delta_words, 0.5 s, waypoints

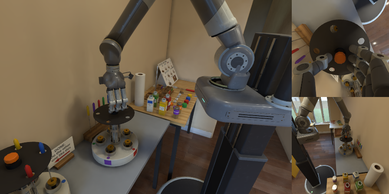R -137 384 686, 0 100 -1, 50 -1 -87, 45, tips 0 -35 176, 30 32 178, 0 33 178, -30 32 178. Base. Camera 677, 2 44 90, 100 -5 0

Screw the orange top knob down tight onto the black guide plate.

R right 0 tipaway 0 close 14t500508499i500492500m500492500r500492500
